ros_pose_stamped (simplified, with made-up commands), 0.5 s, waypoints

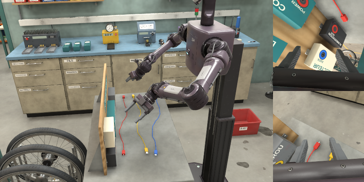R 450 -398 159, 48 -56 -67, -83 -54 -15, 49. L 516 152 196, 79 26 -55, -51 78 -37, 80. Base. Camera 656 1340 974, -13 -88 -46, -99 16 -3
right_pose: {position: {x: 0.4498, y: -0.3976, z: 0.1587}, orientation: {x: 0.789, y: -0.463, z: 0.382, w: 0.129}}
right_gripper: {position: 0.0488}
left_pose: {position: {x: 0.5162, y: 0.1517, z: 0.1957}, orientation: {x: -0.332, y: 0.817, z: -0.033, w: 0.471}}
left_gripper: {position: 0.0800}
base: {forward: 0.0000, left: 0.0000, turn_left: 0.000}

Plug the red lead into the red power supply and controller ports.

right_pose: {position: {x: 0.4636, y: -0.3801, z: 0.1157}, orientation: {x: 0.712, y: -0.630, z: 0.276, w: 0.141}}
left_pose: {position: {x: 0.5254, y: 0.2058, z: 0.1290}, orientation: {x: -0.551, y: 0.741, z: 0.097, w: 0.371}}
base: {forward: 0.0002, left: 0.0001, turn_left: 0.000}
